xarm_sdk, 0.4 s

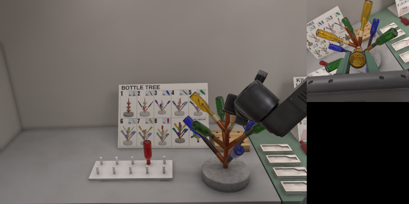R 375 -89 328, 51 -68 -53, -86 -42 -28, 32. Base. Camera -10 685 712, 64 -67 -37, -73 -68 -5
arm.set_servo_cartesian([375.0, -88.6, 327.5, -151.9, -52.8, -87.0])
arm.set_gripper_position(246)
base.move(0.0, 0.0, 0.0)

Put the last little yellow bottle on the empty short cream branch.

arm.set_servo_cartesian([387.7, -101.8, 308.8, -151.8, -52.9, -87.0])
arm.set_gripper_position(199)
base.move(-0.1, 0.0, 0.0)
